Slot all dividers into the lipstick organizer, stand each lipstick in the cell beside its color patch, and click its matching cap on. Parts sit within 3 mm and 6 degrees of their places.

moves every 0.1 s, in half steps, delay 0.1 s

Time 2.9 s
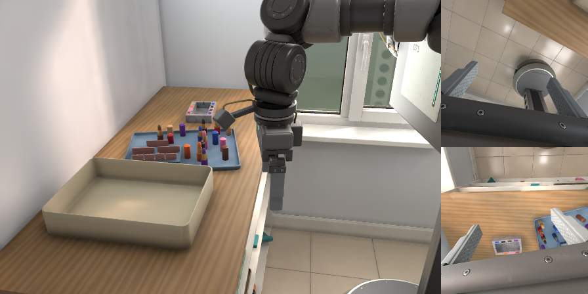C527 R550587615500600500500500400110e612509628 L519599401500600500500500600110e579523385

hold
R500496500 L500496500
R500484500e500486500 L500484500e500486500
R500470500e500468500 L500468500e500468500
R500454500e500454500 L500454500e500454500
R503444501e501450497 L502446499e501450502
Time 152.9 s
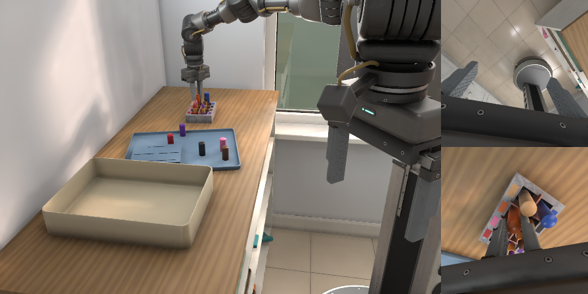C527 R472647647500600500578500562021e521551617 L539568343500600500457500590110e600492354

hold
hold
hold
R497502504
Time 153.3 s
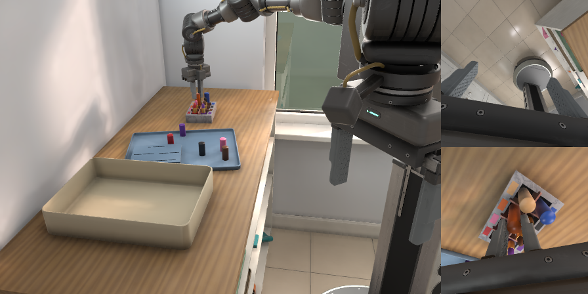C527 R472647647500600500578500562021e520551617 L539568343500600500457500590110e600492354

hold
hold
hold
hold
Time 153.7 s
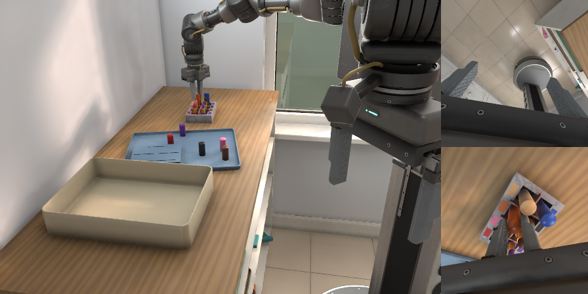C527 R471647647500600500578500562021e520551616 L540568343500600500457500590110e600492354

hold
R502506499
R502512499
R502510499
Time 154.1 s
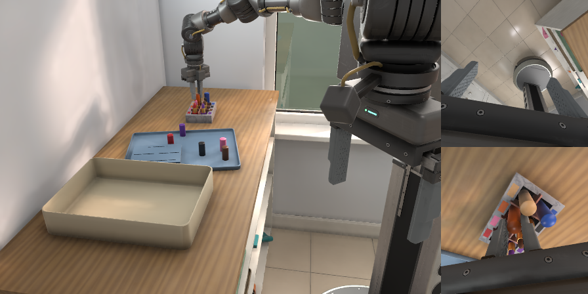C527 R471648647500600500578500562021e520552616 L540568343500600500457500590110e600492354

R500504500
hold
hold
R500504500500500500510
R500504500500500500509
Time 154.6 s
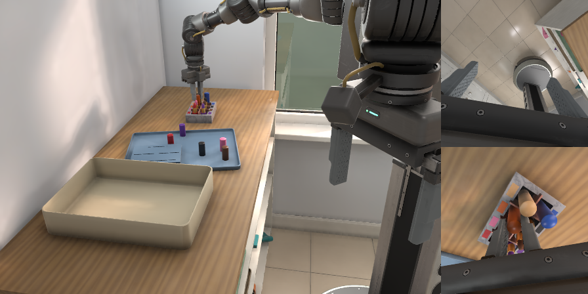C527 R472648647500600500578500562021e520552616 L540568343500600500457500590110e600492354

hold
hold
R500492500
R502478499
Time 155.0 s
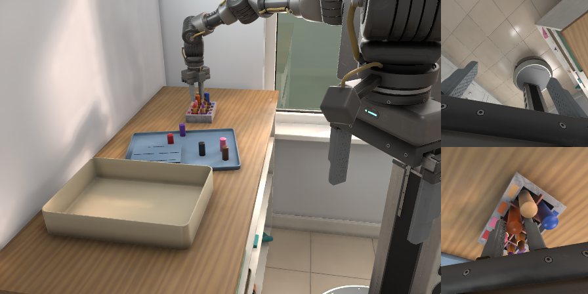C527 R471649647500600500578500562030e520552616 L539568343500600500457500590110e600492354

R502458495
R503438487
R503438461
R506454421
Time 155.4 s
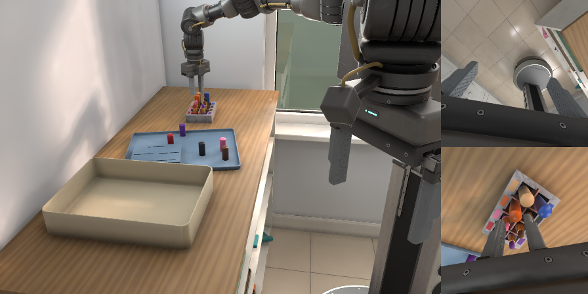C527 R472639644500600500578500562030e524547620 L540568343500600500457500590110e600492354

R509474391
R510488379
R511498377
R510500375
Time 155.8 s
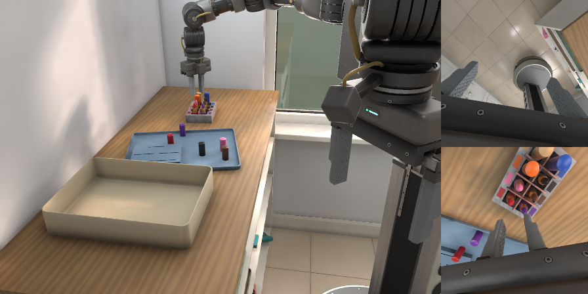C527 R474635621499600501578500562030e530545624 L540568343500600500457500590110e600492354

R510502375
R510502375
R511502377
R510500375e457494472
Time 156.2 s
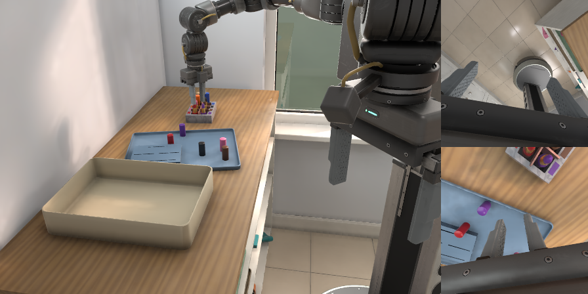C527 R476635597499600501578500562030e526545621 L540568343500600500457500590110e600492354

R511500377e452492466
R511500377e446492458
R511502377
R509506378
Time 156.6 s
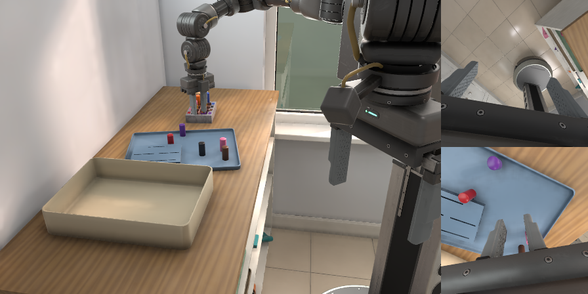C527 R478635573499600501578500562030e516543613 L540568343500600500457500590110e600492354

R510516393
R507526419
R504528449
R502524477
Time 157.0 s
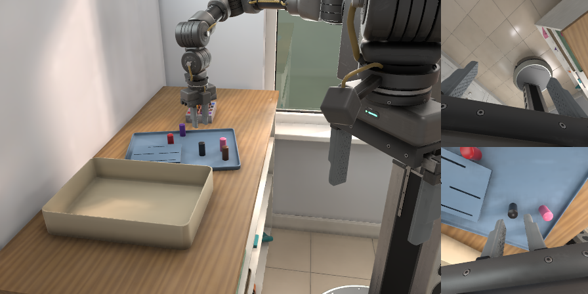C527 R479640555500600501578500562030e506546603 L539568343500600500457500590110e600492354

R502516495
R501508502
hold
R500500500
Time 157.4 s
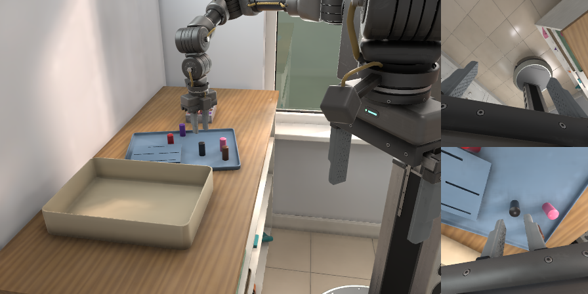C527 R479642555500600500578500562030e506546602 L540568343500600500457500590110e600492354

hold
hold
hold
R502498499
hold
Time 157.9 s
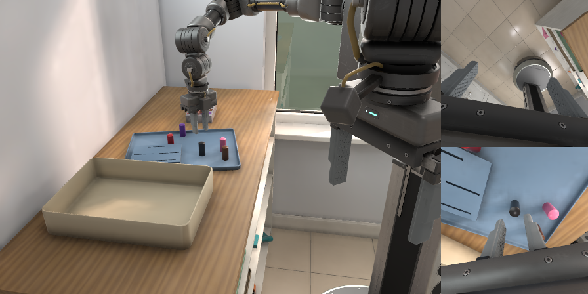C527 R479642555500600500578500562030e506547602 L540568343500600500457500590110e600492354

R502498499
hold
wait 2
R500524500
R502548499
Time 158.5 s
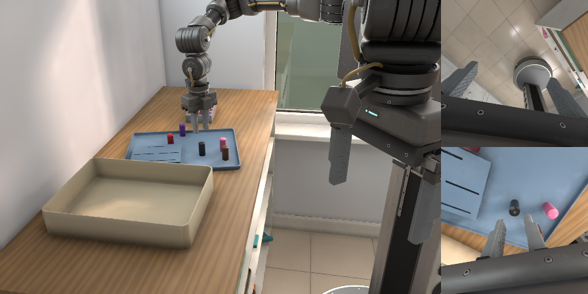C527 R479642555500600500578500562030e506547602 L540568343500600500457500590110e600492354

R503564501
R500562500e490520485
R500548500e491514487
R500530500e496512493
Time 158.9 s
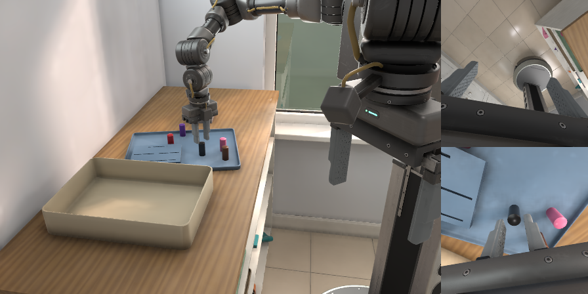C527 R479655554500600500578500562030e504551599 L539568343500600500457500590110e600492354

R502514499
R500504500
hold
hold
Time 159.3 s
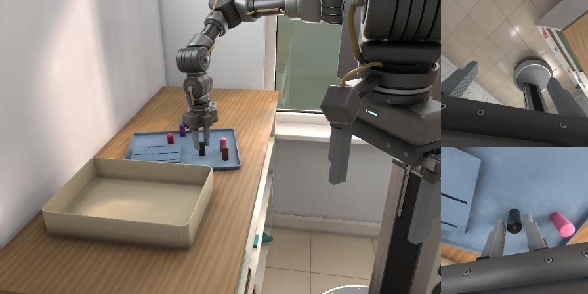C527 R479656554500600500578500562030e504553598 L540568343500600500457500590110e600492354

hold
R500500500500500500470
hold
hold
hold
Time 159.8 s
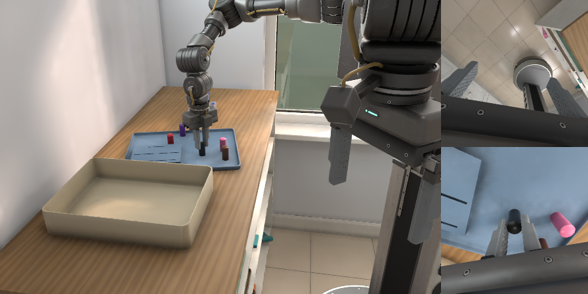C527 R479657555500600500578500562021e504553598 L540568343500600500457500590110e600492354

R500492500
R500478500
R500456500
R502434499
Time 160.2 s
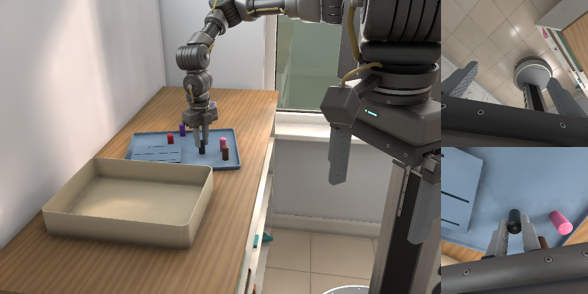C527 R479653554500600500578500562021e504551600 L539568343500600500457500590110e600492354

R503412501
R501398502
R500406522
R501434557
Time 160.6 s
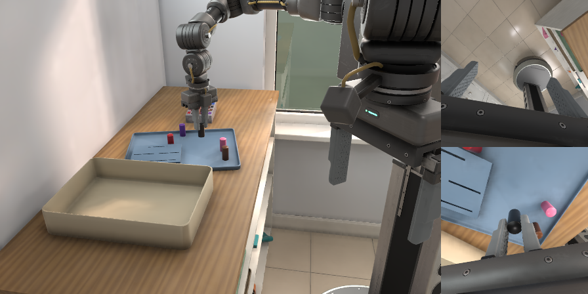C527 R479634556499600500578501562021e508544604 L540568343500600500457500590110e600492354

R503466592
R503486610
R502494613
R502498613
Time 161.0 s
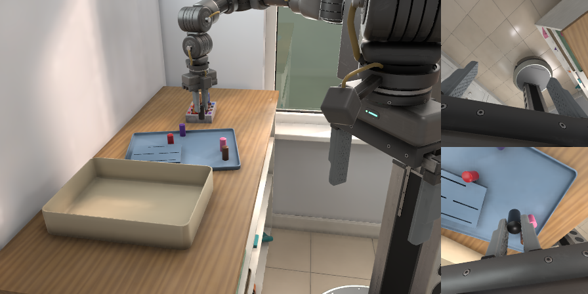C527 R480630575500600500578500562021e520543616 L540568343500600500457500590110e600492354

R500500609
R502500608
R503500610
R501500611
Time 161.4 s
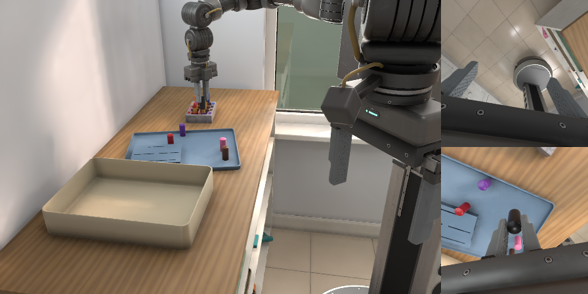C527 R480629597500600500578500562021e530544624 L540568343500600500457500590110e600492354

R500500614
R501500611
R503500610
R502500608
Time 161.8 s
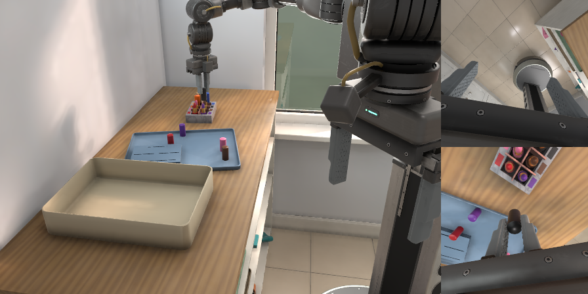C527 R480630620500600500578500562021e537544628 L540568343500600500457500590110e600492354

R502502608
R501506611
R500514596
R499524572
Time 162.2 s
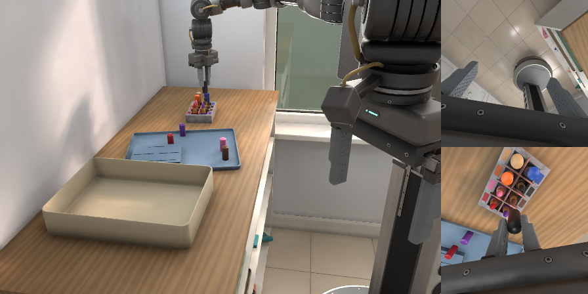C527 R481631641500600499578500562021e536544628 L540568343500600500457500590110e600492354

R499528538
R498524514
R499514503
hold
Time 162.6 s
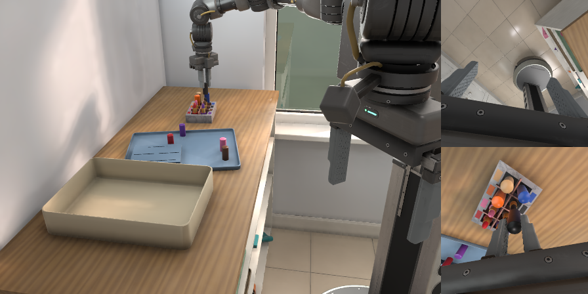C527 R480635646500600500578500562021e534545626 L539568343500600500457500590110e600492354

hold
hold
hold
R498516501
R497532499
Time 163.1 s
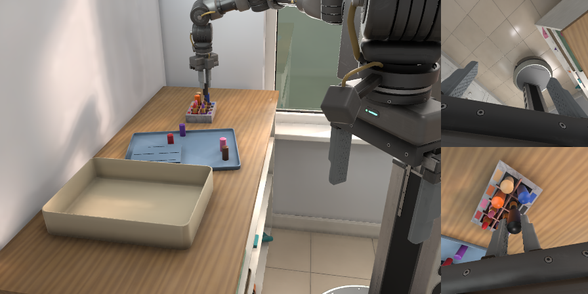C527 R480636646500600500578500562021e534545626 L540568343500600500457500590110e600492354

R497544499
R497544499
R500538500
R502532499
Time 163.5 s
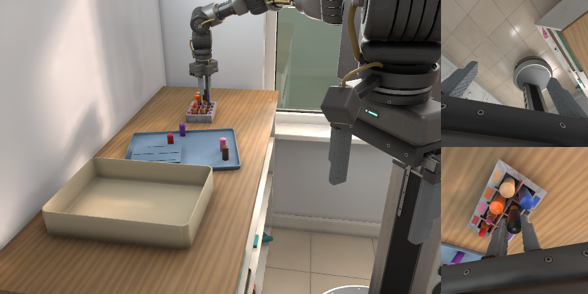C527 R480644646500600500578500562021e530547624 L539568343500600500457500590110e600492354

R502528499
R501526502
R500522500
R500524500
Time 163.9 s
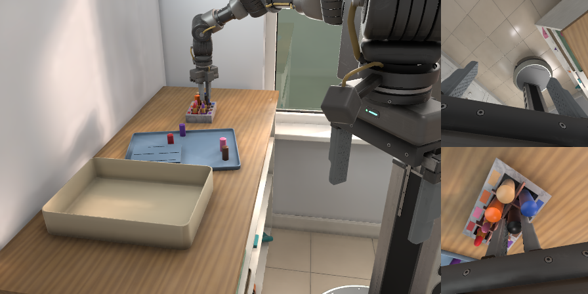C527 R480649646499600500578500562021e529548623 L540568343500600500457500590110e600492354

R500524500
R499522503
R499506503
R499490503
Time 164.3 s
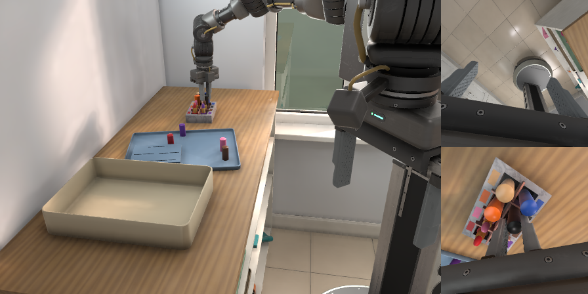C527 R480649646499600501578500562021e529549623 L540568342500600500457500590110e600492354

R498488501
R502488499
hold
hold
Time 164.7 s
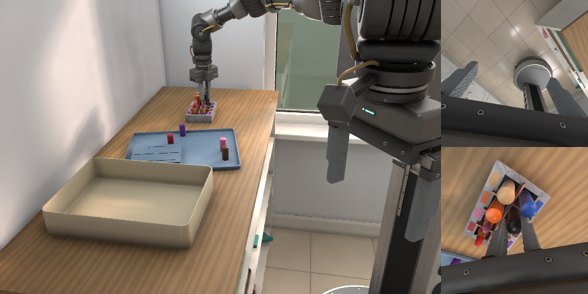C527 R480647646500600500578500562021e530548624 L539568344500600500457500590110e600492354

hold
hold
hold
R496502502
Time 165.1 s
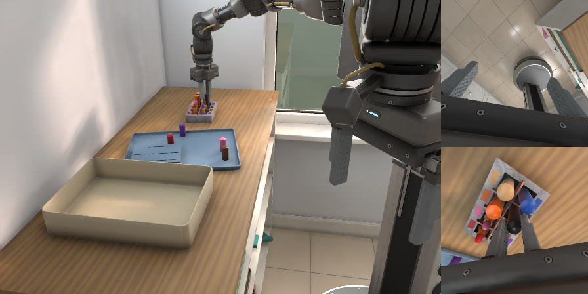C527 R480647646500600500578500562021e530548624 L539568343500600500457500590110e600492354

hold
hold
hold
hold
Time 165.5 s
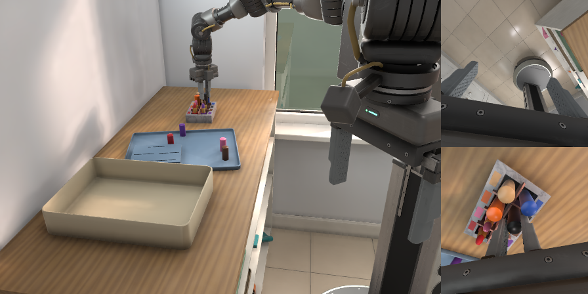C527 R480647646500600500578500562021e530548623 L540568343500600500457500590110e600492354

hold
R503506501
R504512498
hold
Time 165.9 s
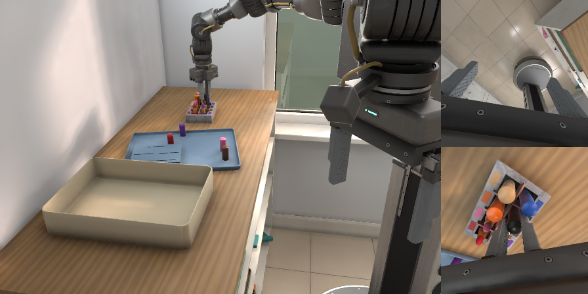C527 R480648646500600500578500562021e530548623 L540568343500600500457500590110e600492354

R502504499
hold
hold
R500504500500500500510
R500504500500500500509
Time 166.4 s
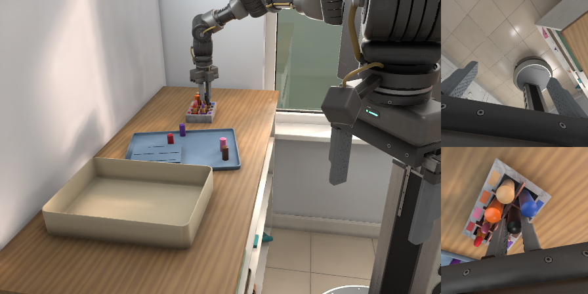C527 R480648646500600500578500562021e530548624 L540568343500600500457500590110e600492354

hold
hold
R500492500
R500478500
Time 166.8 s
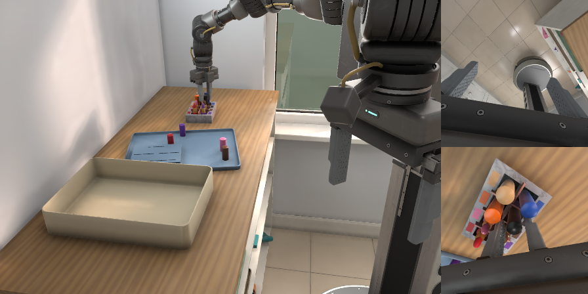C527 R480649646500600500578500562030e530548624 L539568343500600500457500590110e600492354

R502458495
R505438488
R509436464
R514452429
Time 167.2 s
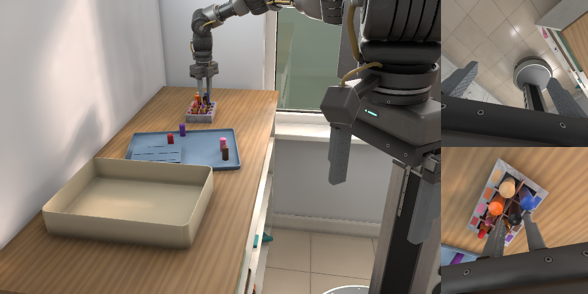C527 R480640644499600500578500562030e535545627 L539568343500600500457500590110e600492354

R520476399
R521490389
R523498388
R522500387
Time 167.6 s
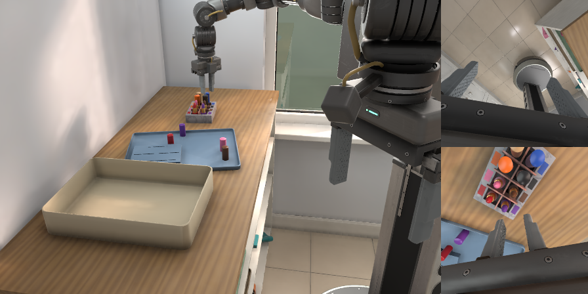C527 R484635625499600501578500562030e540543630 L540568343500600500457500590110e600492354

R524502386
R523502384
R522500387
R522500387
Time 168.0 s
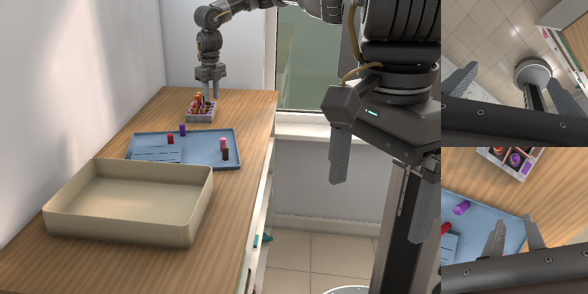C527 R488635603499600501578500562030e537544628 L540568343500600500457500590110e600492354

R523500388
R522502387
R522504387e439506463
R523506388e433506455
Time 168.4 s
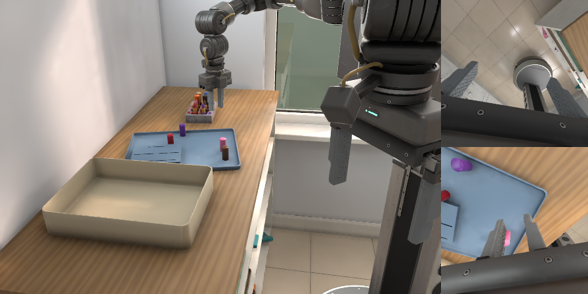C527 R493635581499600501578500562030e528545622 L540568343500600500457500590110e600492354

R520514399e434508452
R516524423e445512456
R509528451e464508471
R505526478
